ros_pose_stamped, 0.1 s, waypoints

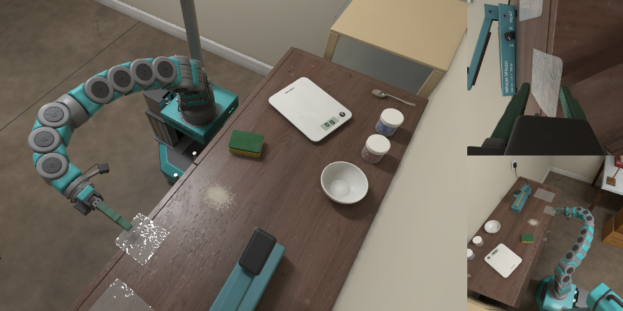R 330 -599 811, 93 0 -38, -38 0 -93, 44. Camera 724 -641 1574, -32 41 -85, 83 56 -4
pose: {position: {x: 0.3299, y: -0.5991, z: 0.8106}, orientation: {x: -0.586, y: 0.587, z: -0.394, w: 0.396}}
gripper: {position: 0.0435}

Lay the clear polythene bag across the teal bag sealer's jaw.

pose: {position: {x: 0.3284, y: -0.5981, z: 0.8097}, orientation: {x: -0.587, y: 0.588, z: -0.394, w: 0.393}}
gripper: {position: 0.0035}
